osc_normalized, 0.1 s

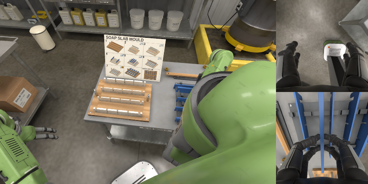R 280 -626 107, 1 -1 -100, -76 65 -1, 3, tips 18 -9 145, 18 10 146, -18 10 146, -18 -9 145. L 477 267 128, 0 0 -100, 0 -100 0, 126, tips 18 74 147, 18 -74 147, -18 -74 147, -18 74 147. Base. Head -33 55. Camera 93 -41 770, 48 -31 -82, -55 -84 0

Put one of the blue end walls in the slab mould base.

[0.051, 0.080, 0.070, 0.005, 0.001, -0.093, 1.00, 0.000, 0.000, 0.000, 0.000, 0.000, 0.000, 0.000, 0.000, 0.000, 0.000, 0.000, 0.000, 0.000, 0.000, 0.000, 0.000, 0.000, 0.000, -1.00, 0.000, 0.000, 0.000, 0.000, 0.000, 0.000, 0.000, 0.000, 0.000, 0.000, 0.000, 0.000, 0.000, 0.000, 0.000, 0.000, 0.000]
